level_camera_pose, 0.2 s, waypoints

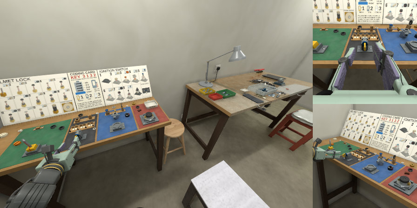R -411 438 300, -35 31 88, 93 0 37, 45. Base. Camera 514, 0 56 83, 100 0 0
R397610325465531588593500537045 B500500500

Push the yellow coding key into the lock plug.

done
